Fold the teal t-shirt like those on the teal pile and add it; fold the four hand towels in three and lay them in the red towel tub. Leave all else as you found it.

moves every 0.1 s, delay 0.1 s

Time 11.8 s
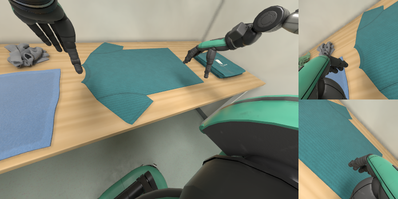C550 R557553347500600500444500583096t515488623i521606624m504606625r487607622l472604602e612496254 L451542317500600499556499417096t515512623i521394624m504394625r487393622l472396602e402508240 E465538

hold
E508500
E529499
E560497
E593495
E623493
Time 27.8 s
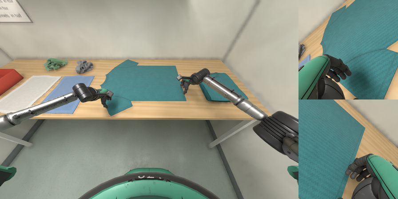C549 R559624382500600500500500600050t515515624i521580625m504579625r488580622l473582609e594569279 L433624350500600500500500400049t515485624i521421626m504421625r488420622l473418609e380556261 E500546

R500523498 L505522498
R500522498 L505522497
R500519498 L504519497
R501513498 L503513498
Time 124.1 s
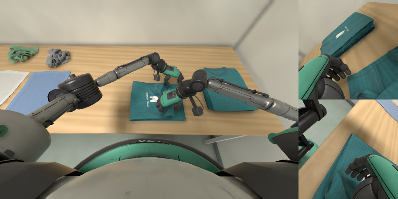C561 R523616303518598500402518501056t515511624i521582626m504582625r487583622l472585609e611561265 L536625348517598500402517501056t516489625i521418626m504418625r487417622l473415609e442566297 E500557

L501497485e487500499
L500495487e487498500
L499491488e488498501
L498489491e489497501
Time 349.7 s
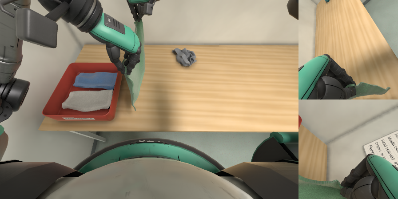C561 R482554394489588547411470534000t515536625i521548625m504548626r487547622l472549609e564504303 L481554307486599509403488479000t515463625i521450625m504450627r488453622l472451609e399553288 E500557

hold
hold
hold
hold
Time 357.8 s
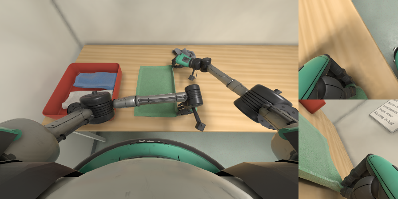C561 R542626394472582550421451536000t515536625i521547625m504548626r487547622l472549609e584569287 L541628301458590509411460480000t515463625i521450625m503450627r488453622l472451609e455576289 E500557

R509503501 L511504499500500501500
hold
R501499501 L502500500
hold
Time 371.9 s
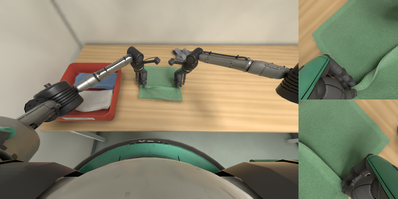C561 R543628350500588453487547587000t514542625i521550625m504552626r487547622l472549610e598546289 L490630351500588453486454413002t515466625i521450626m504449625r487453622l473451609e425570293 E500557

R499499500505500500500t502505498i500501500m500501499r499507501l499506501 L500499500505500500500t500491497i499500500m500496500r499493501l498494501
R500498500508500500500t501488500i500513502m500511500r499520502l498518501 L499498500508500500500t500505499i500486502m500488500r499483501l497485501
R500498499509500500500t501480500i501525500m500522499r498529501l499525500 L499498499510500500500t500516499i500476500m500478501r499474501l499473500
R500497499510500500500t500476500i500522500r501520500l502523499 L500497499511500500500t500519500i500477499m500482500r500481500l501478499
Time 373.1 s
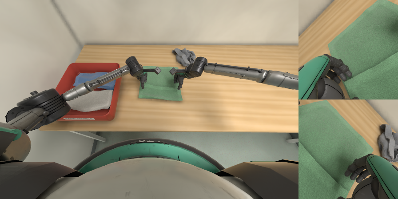C561 R542625350500599487487513598044t515517625i521576625m504577625r488577621l473578610e608545280 L490626351500599487486487402044t515483625i521424625m504424626r487423622l473421609e414572286 E500557

R500495498506500500500e505497495 L500494498506500500500
R500495498506500500500 L500495498506500500500
R500495498506500500500 L500495498506500500500
R500497498505500500500 L500497498505500500500
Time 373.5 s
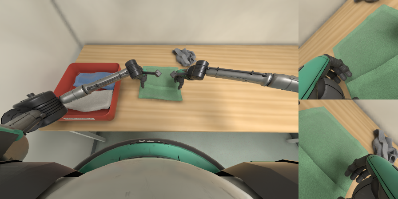C561 R542623350500600495487505599044t515517625i521576625m504577625r488577621l473578610e610544278 L490625351500600495486495401044t515483625i521424625m504424626r487423622l473421609e412573285 E500557

R500498499503500500500 L500498499503500501500
L500499499
R500499500
L500499500
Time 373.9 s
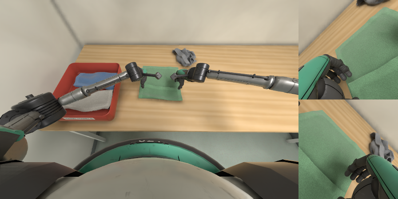C561 R542622349500600500487501599044t515517625i521576625m504577625r488577621l473578610e611545277 L489624351499600500486500401044t515483625i521424625m504424626r487423622l473421609e411573284 E500557

hold
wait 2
R500501499 L500501501
R500503498 L500503501
R500506497 L500506502
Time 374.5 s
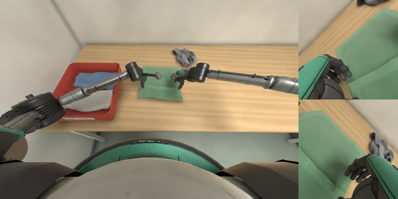C561 R542622349500600499487501599044t515517625i521576625m504577625r488577621l473578610e611545277 L489624351499600500486500401044t515483625i521424625m504424626r487423622l473421609e412573284 E500557

R499509496 L501509503
R499511495 L501511504
R499512495 L501512505
R500511495 L501512505
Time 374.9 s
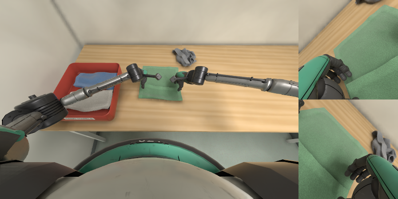C561 R542626348500600499487501599044t515517625i521576625m504577625r488577621l473578610e610546276 L490627352499600500486500401044t515483625i521424625m504424626r487423622l473421609e413574284 E500557

R500510496 L501510504
R500507497 L500507502
R500504498 L500504501
hold
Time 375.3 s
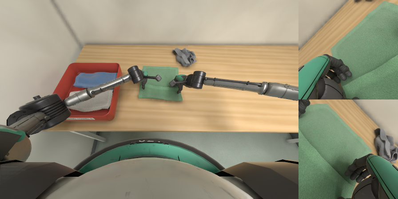C561 R542630346500600499487501599044t515517625i521576625m504577625r488577621l473578610e610548276 L490631354499600500486500401044t515483625i521424625m504424626r487423622l473421609e414575284 E500557

L500501500
hold
hold
R500501500 L500500500
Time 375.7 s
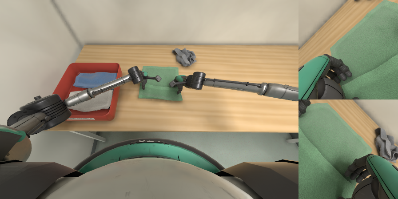C561 R542630346500600499487501599044t515517625i521576625m504577625r488577621l473578610e610548276 L490632354499600500486500401044t515483625i521424625m504424626r487423622l473421609e415575284 E500557

L500501500
R500501500
hold
hold
hold
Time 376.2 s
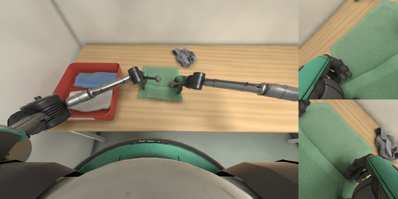C561 R542631346500600499487501599044t515517625i521576625m504577625r488577621l473578610e610549276 L490633354499600500486500401044t515483625i521424625m504424626r487423622l473421609e415575284 E500557

R500501500 L500501500
hold
R500501500 L500501500
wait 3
R500501500t500501500 L500501500t500499500
L500502500
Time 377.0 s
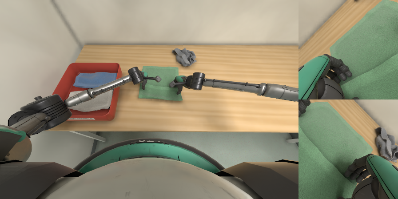C561 R542631346500600499487501599044t515517625i521576625m504577625r488577621l473578610e610549276 L490633354499600500486500401044t515483625i521424625m504424626r487423622l473421609e415576284 E500557

R500501500
hold
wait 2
R500501500 L500501500
R500502500t500501499 L500502500
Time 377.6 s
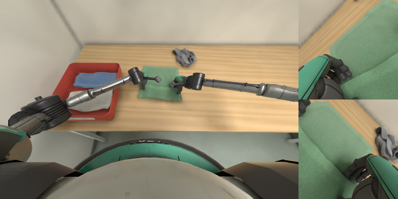C561 R542632346500600499487501599044t515517625i521576625m504577625r488577621l473578610e610549276 L490633354499600500486500401044t515483625i521424625m504424626r487423622l473421609e415576284 E500557

Lt500499499
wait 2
Rt500501500 Lt500499500
Rt500503501i500497500m500497500r500497500l500499500 L500501500t500497501i500503500m500503500r500503500l500503500
R500500499t500504501i500495500m500495500r500495500l500497500 L500500499t500496501i500505500m500505500r500505500l500505500
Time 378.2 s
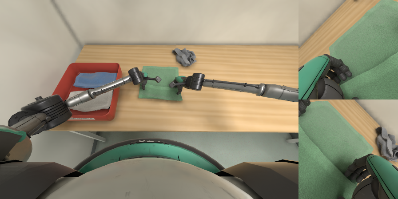C561 R542632346500600499487501599044t515517624i521576625m504577625r488577621l473578610e610549276 L490634354499600500486500401044t515483624i521424625m504424626r487423622l473421609e415576284 E500557

R500500497t500505500i500495500 L500500498i500505500m500506500r500505500
R500500497t500505500i500495500m500495500r500495500l500497500 L499501497t500495500i500505500m500506500r500506500l500505500
R501500497t500505500i500495500m500495500r500495500l500497500 L499501497t500495500i500505500m500506500r500506500l500505500
R501500497i500495500m500495500r500495500l500497500 L499501497t500495500i500505500m500506500r500506500l500505500
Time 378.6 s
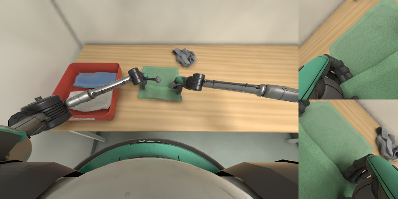C561 R542632345500600499487501599034t515521624i521570626m504570625r488571621l473575610e610549275 L490634353499600500486500401033t515479625i521430625m504431626r487430622l473428609e415576283 E500557

R501501497t500505500i500494500m500495500r500495500l500496500 L499501497t500495500i500505500m500506500r500506500l500505500
R500501497t500505500i500494500m500495500r500495500l500496500 L499501497t501494500i500505500m500506500r500506500l500505500
R500501497t500505500i500494500m500495500r500495500l500495500 L499501497t500494500i500505500m500506500r500506500l500505500
R500501497t500505500i500494500m500495500r500495500l500495500 L499501497t500494500i500505500m500506500r500506500l500505500
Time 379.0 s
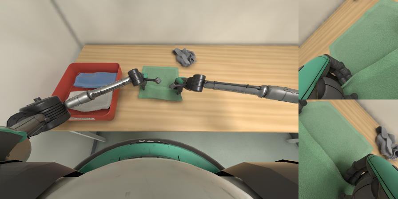C560 R542632344500600499487501599024t515526625i521564626m504565625r488565621l472571610e611549275 L490634352499600500486500401023t515474625i521436626m504437626r487437622l473433609e414576283 E500557

R501501497t500505500i500494500m500495500r500495500l500495500 L499501496t500494500i500506500m500506500r500506500l500505500
R501500497t500505500i500494500m500495500r500495500l500494500 L499501496t500493500i500506500m500507500r500506500l500505500
R501500497t500505500i500493500m500495500r500495500l500494500 L499501496t500493500i500506500m500507499r500506500l500505500
R501501496t500506500i500493499m500495500r500495500l500494500 L499502497t500492499i500507499m500508498r500506500l500505500e497498500
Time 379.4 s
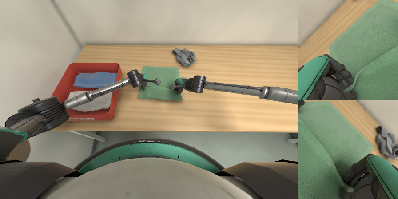C561 R543632342500600499487501599011t515532625i521557626m504558625r488558622l472563610e611549274 L490633350499600500486500401011t515469625i521443626m504443627r487445622l472440609e413576282 E500557

R500501496t500506500i500492499m500495500r500495500l500494500 L499502496t500490499i500507499m500509498r500506500l500505500
R500501497t500507499i500492498m500494500r500495500l500494500 L499502496500500500500t500495499i500508499m500503499r500505499l500505500
R500501497t500508499m500494499r500495500l500494499 L499502496m500503498l500505500
Rt500504499i499496499m500493499r500495500l500494499 Lt501488497m500506497l500505500
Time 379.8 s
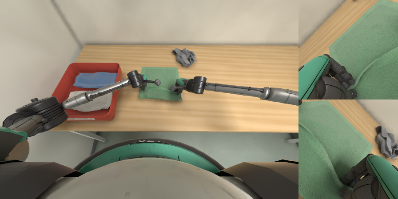C561 R543632341500600500487501599005t515534626i522553626m504554626r488553622l472557610e612549273 L490633349500600500486500401007t514467626i522445627m504445628r487452622l472446609e412576282 E500557

Rt500507498i499495498m501497498r500495500l501494500 Lt502483495i499508497m500508497
Rt500513496i499492497m501496497 Lt502480494i498509496m501508497
Rt501518495i499490496m501495497
Rt501519495
